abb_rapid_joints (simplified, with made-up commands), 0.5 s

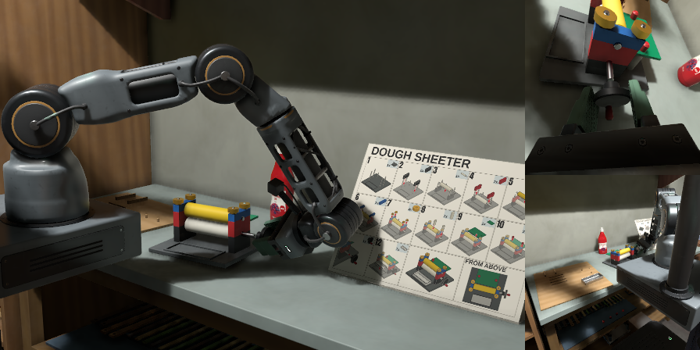R joints 43 69 79 46 90 -9, 444 -173 48, 5 93 -36, 85 15 50, 42. Torso joints 450. Base. Camera -605 -1067 483, 74 64 -22, 66 -75 0
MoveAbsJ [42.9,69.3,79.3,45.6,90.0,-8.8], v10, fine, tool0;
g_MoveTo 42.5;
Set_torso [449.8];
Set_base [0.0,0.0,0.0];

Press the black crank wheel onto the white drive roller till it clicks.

MoveAbsJ [42.3,68.3,82.0,46.5,88.5,-9.6], v30, fine, tool0;
g_MoveTo 32.2;
